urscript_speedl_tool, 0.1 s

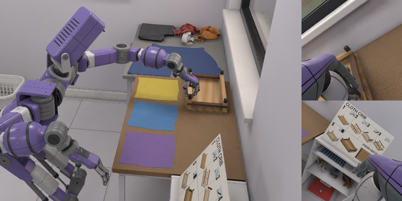R -187 1006 1063, 0 100 0, 100 0 -10, 96, tips 15 -12 123, 21 106 124, 4 106 125, -13 107 122. L 257 1108 1830, 0 100 -1, -100 0 -4, 12, tips 15 -32 124, 24 -57 126, 6 -61 125, -10 -43 56. Base. Camera 1209, 2 53 85, 100 -3 0

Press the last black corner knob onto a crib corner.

speedl(in_tool([0.000, 0.000, 0.000, 0.00, 0.00, 0.00]), a=5) # right
rq_move(0) # right
set_thumb([0.000, 0.000, 0.000]) # right
set_index([0.000, 0.000, 0.000]) # right
set_middle([0.000, 0.000, 0.000]) # right
set_ring([0.000, 0.000, 0.000]) # right
speedl(in_tool([0.000, 0.001, 0.018, 0.00, 0.00, 0.00]), a=5) # left
rq_move(255) # left
set_thumb([0.000, 0.000, 0.000]) # left
set_index([0.000, 0.000, 0.000]) # left
set_middle([0.000, 0.000, 0.000]) # left
set_ring([0.000, 0.000, 0.000]) # left
set_base([0.000, 0.000, 0.00])
